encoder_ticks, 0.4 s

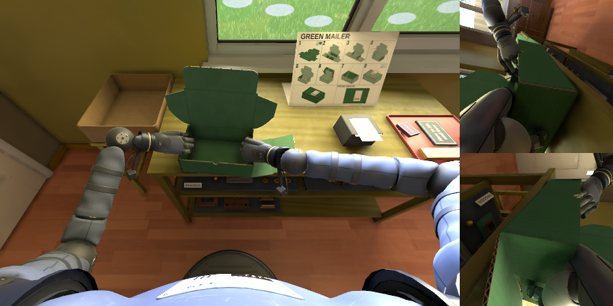R joints 60 46 -95 111 5 -29 4, 536 -75 29, 76 -2 -64, 4 100 1, 0, tips 14 38 123, 22 50 125, 8 49 125, -12 49 121, -27 49 109. L joints 14 25 -8 100 73 -73 -97, 533 166 38, 56 -23 -79, 17 97 -16, 4, tips 16 -40 122, 21 -58 124, 4 -60 124, -12 -69 121, -28 -63 109. Torso joints 604. Base. Head 0 54. Camera 121 1 585, 58 0 -81, 0 -100 0
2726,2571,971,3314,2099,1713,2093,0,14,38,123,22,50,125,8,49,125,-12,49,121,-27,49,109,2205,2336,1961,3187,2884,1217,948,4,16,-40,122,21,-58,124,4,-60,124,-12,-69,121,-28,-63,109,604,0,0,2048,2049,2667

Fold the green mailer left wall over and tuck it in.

2703,2568,981,3301,2069,1715,2099,0,21,75,102,18,27,113,5,40,119,-12,46,120,-26,48,109,2199,2330,1963,3171,2895,1227,917,0,19,-65,109,20,-45,119,5,-52,121,-12,-65,121,-28,-61,109,603,0,0,2048,2049,2667
